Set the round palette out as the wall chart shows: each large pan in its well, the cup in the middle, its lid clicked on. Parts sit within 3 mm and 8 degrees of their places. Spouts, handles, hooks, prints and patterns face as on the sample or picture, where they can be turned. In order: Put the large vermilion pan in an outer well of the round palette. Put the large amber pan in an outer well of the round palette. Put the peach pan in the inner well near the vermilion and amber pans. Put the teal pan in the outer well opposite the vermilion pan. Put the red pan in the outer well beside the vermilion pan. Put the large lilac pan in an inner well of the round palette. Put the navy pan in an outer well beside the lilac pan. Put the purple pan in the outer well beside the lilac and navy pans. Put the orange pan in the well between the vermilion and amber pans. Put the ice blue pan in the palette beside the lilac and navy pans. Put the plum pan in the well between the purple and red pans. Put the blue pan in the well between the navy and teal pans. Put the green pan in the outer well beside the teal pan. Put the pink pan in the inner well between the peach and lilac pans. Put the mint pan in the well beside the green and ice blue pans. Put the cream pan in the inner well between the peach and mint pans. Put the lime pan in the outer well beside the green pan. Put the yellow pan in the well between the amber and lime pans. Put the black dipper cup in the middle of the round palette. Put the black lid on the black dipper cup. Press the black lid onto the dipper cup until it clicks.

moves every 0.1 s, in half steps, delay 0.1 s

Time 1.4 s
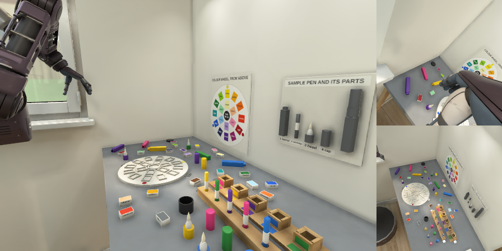C511 R368505472500600500579500561081t513490603i518589604m503590605r489590602l476588586e388439406

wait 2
Ri501500500r500491501l500498501
Rm501500500r500464495l502480506
Ri502500500m502500500r502446473l505455497
Rr502457456l506449473
Rl503468461
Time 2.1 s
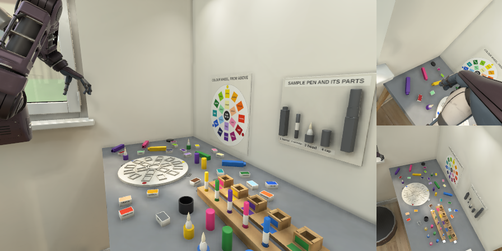C511 R368505472500600500579500561081t513490603i519589604m504590605r490553596l478565591e388439406

Rl502490471
Rl500500486
Rr500500496l501500495
Rr500500498l500500498
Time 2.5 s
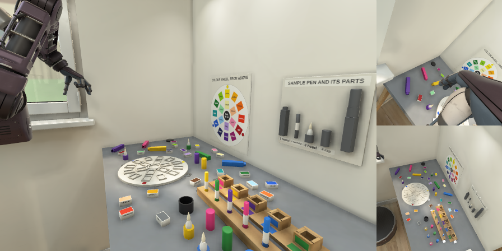C511 R368505472500600500579500561081t513489603i520589604m505590605r491533559l482533553e388439406

R498500498501504506500r500500498l500500499
R498498496504508516500r500500499
R497498492506516527500
R497496490508522539500
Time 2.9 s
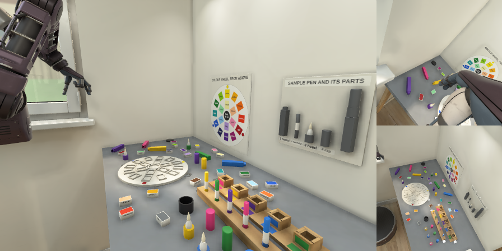C511 R368505472493600502581504558081t513489603i520589604m505590605r491533557l482533551e392439405

R497492488509528549500r500501499
R496486484510536561500
R498482482509544571500e571520454
R500474480508554581500
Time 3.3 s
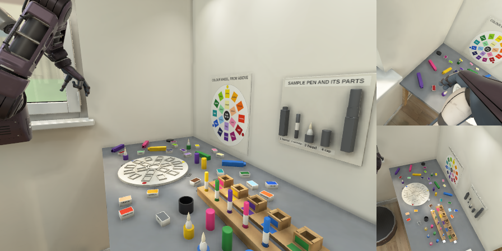C511 R366504470465593511586526545081t513489603i520589604m505590605r491534556l482533550e400441401

R506466480505562593500
R512458479502568601500
R524452478496572608500
R538446478491578618500
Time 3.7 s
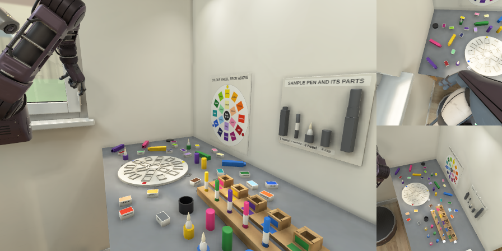C511 R366495466426552542561579511081t513489603i520589604m505590605r491534556l482533550e420451385

R554442477484582625500
R573442475477584632500
R589448468473582638500e554606393
R606460464468578644500
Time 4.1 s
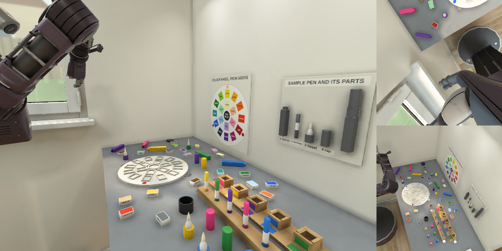C511 R376483463436502576489599489081t513489603i520589604m505590605r491534556l482533550e431463370

R621472455466574649500
R630486446465570655500
R635504434469564658500
R634522424473560658500
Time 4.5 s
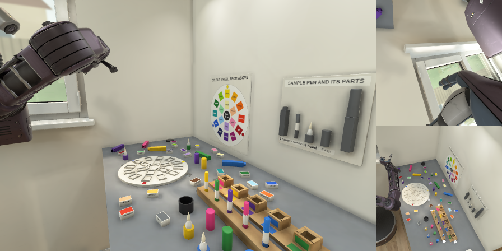C511 R402477455495485599408538501081t513489603i520589604m505590605r491534556l482533550e435484347

R631540416477556659500
R619554407485552657500
R620568399493556654500
R641588393497572634500
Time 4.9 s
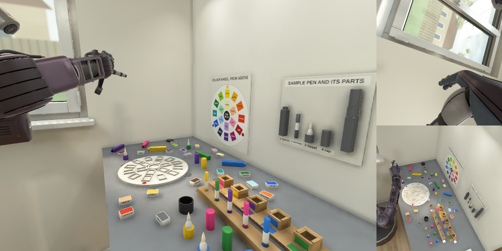C511 R429485438533520592429441538081t513489603i520589604m505590605r491534556l482533550e424502325

R658616384488588605500e414530434
R644640377471590578500e428514451
R609654370458580566500e439506464
R567656364450566564500e443498466
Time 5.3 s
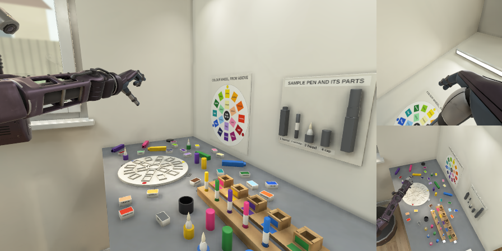C511 R461511411549562561524423559081t513489603i520589604m505590605r491534556l482533550e405510310

R527646364450554562500e446494473
R494630373452542558500e452492477
R474608389459532554500e460490482
R463588406465522549500e465490485
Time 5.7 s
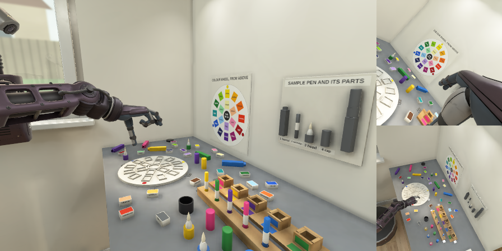C511 R465537386534591526567458561081t513489603i520589604m505590605r491534556l482533550e397509306

R459568424472514542500e471492489
R461548440479510534500e477494490
R468532459484508525500
R480518476491504515500
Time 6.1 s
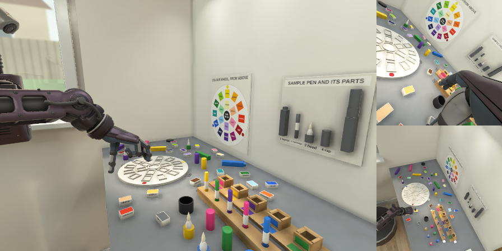C511 R457552369507600505582492557081t513489603i520589604m505590605r491534556l482533550e390507303

R491508491
R498502500498500502500
hold
hold
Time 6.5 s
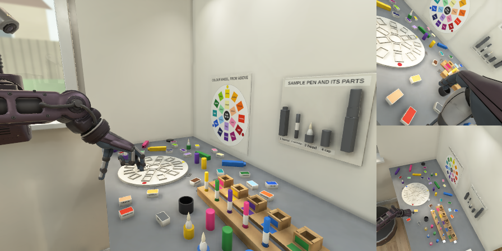C511 R454555365500600500583500556081t513489603i520589604m505590605r491534556l482533550e389507303

hold
hold
hold
R500498504
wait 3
R500510504t500509501i500488501m500491500
R500522504t500512501i500485501m500488500
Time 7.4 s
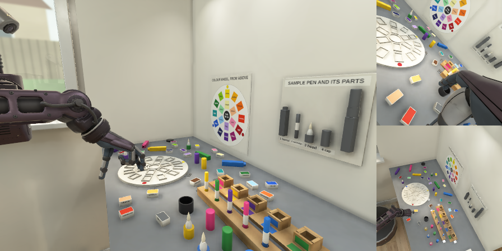C511 R454555365500600500583500556081t513489603i520589604m505590605r491534556l482533550e389507303

R500544502t500513501i500487500m500488500
R500562502t500512500i500496500m500488500
R500574502t500505500i500495500m500495500
R498572502t500505500m500495500
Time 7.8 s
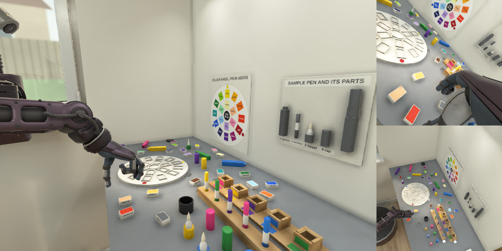C511 R454563366500600500583500556058t513504605i520574605m505575605r491534556l482533550e391507303

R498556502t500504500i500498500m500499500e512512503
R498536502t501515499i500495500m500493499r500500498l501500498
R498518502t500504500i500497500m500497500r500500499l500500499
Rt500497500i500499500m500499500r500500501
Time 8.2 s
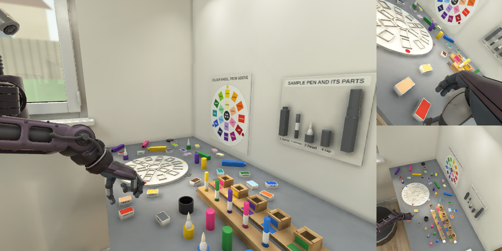C511 R454575365500600500583500556041t513515604i520568605m505569605r491534555l482533550e393509304

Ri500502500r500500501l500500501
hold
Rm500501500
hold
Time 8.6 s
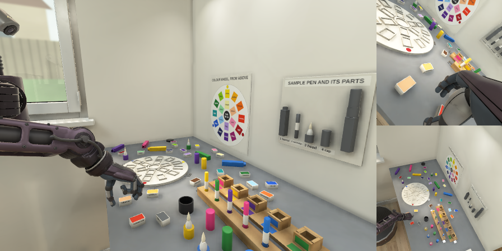C511 R454575365500600500583500556047t513509605i520569605m505569605r491534555l482533550e393509304

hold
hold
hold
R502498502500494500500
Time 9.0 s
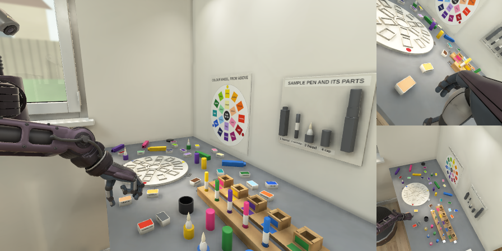C511 R454575365500600500583500556048t513509605i520569605m505570605r491534555l482533550e393509304

R504498500498488500500
R509498495498476500500
R513498491496468498500
R515498489496462496500
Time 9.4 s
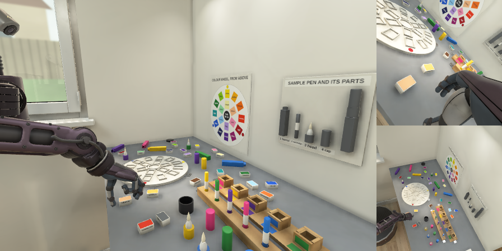C511 R455575365500600499576500565048t513509605i520569605m505570605r491534555l482533550e395506305

R515500491496458496500
R515500491496458496500
R515500489496458496500t500505500i500495500m500495500
R515498489497456494500
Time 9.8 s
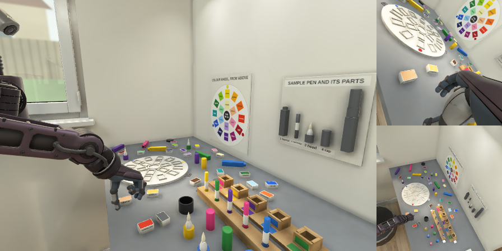C511 R458575363503600497559500581048t513509605i520569605m505570605r491534555l482533550e397505306

R513500489499456494500t500505500i500495500m500495500
R513500491498456496500t500505500
R515500489498458496500t501513498i500494499m500494499r500500498l500501498
R515498489499458494500t500504500i500497500m500498500r500500499l501500500
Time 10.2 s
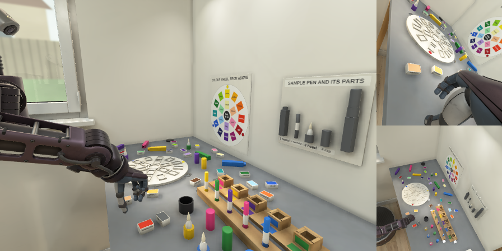C511 R461575360508600498533500594037t513514605i520564605m505564605r491534555l482533550e399507307

R515500489499458494500t499497500i500501500m500501500r500500501
R513500489499458494500r500500501l500500501
R513500489499458494500
R513498487499456494500
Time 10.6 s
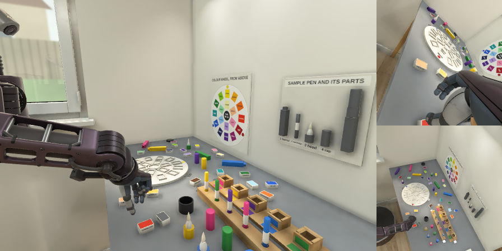C511 R464575358512599500505499600034t513517604i520563605m505563605r492534555l482533550e403510309

R515498487501458494500
R515500487500458496500
R515500489500458496500
R515500489501458494500
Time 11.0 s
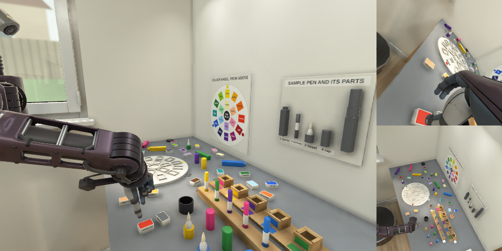C511 R467575355515599505473499596036t512515604i520564605m505564605r492534555l482533550e411510313

R513498489501462494500
R509498493500470496500
R507500495500480498500
R502500498500490500500
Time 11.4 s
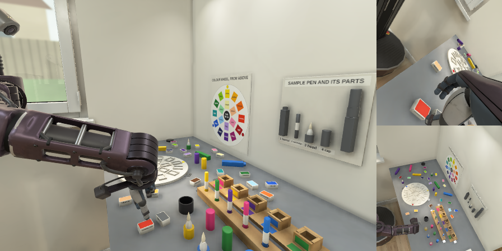C511 R470574353516598509451500587036t512515604i520564605m505564605r492534555l482533550e416511317

hold
hold
hold
hold
R500510502
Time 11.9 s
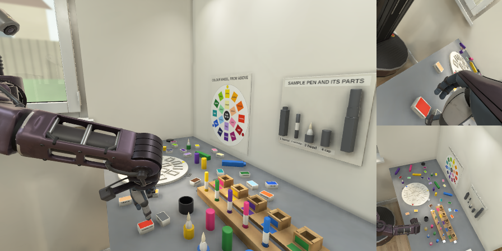C511 R470575352516598510448500586036t512515604i520564605m505564605r492534555l482533550e417511317

R500522504
R500530504
R500532504500498498500
R500530502
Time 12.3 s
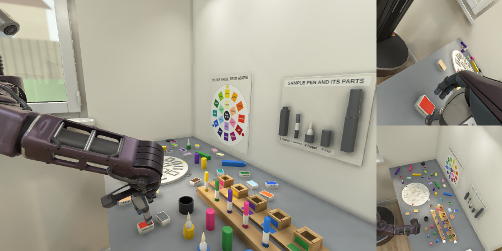C511 R471580353516598510448500585036t512515604i520564605m505564605r492534555l482533550e418511319

R498526502t500506500i500495500m500495500
R498516502e511496509
R498510502i500495500
Rt500504500i500495500m500495500
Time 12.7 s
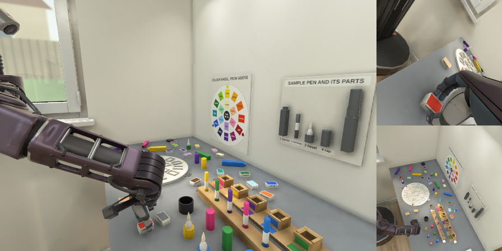C511 R470584353517598510448500585027t512520604i520559605m505560605r492534555l482533550e420511320

Rt500504500i500495500
Rt500504500i500495500m500495500
Rt500499500i500499500m500498500
Rt501505499i500498499m500498499
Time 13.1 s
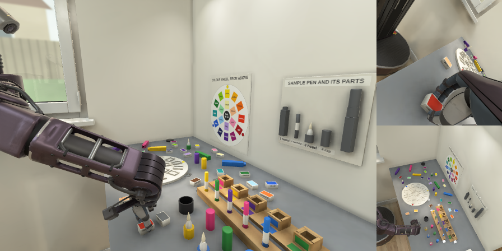C511 R470584353517598510448500585022t512521605i520555606m505556605r492534555l482533550e420511321

Rt501512497i499495498m500496498r500500498l501500498
Rt502517495i499493498m500494497
Rr500500497
R498498500t501515496i499492498m500493498l501500498
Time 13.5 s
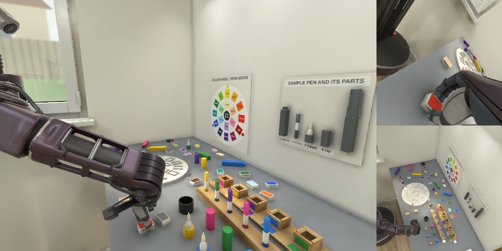C511 R470584353517598510448500585019t513523604i520555605m505555605r492534553l482533548e420511321

Rt501514496r500500498
Rr500500498l500500498
hold
Rr500500498l500500498
R498490504
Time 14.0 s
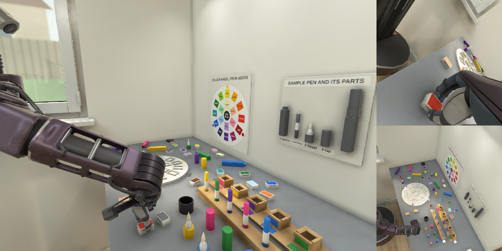C511 R470584353517598510448500585019t513523604i520555605m506555605r492534551l482533546e420511320

R498476504r500500498l500501498
R498460516500506500500
R499450534500516500500
R499450548500528500500m499493497r500501499l500501499
